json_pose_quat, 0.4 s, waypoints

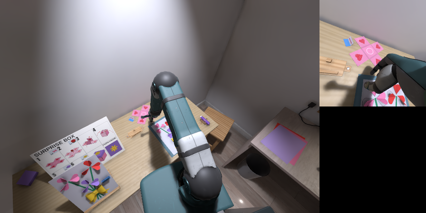R 577 63 67, -23 14 -96, 96 -13 -25, 14, tips 15 26 124, 15 68 125, 6 43 74. Base. Camera 13 152 962, 61 -17 -78, -28 -96 0
{"arm": {"position": [0.577, 0.063, 0.067], "rotation": [0.129, -0.752, -0.645, 0.043], "gripper": 0.014, "thumb": [0.015, 0.026, 0.124], "index": [0.015, 0.068, 0.125], "middle": [0.006, 0.043, 0.074]}, "base": [0.000, 0.000, 0.000]}

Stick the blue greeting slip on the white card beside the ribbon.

{"arm": {"position": [0.666, 0.147, 0.065], "rotation": [0.247, -0.842, -0.476, 0.049], "thumb": [0.016, 0.027, 0.124], "index": [0.015, 0.067, 0.125]}}
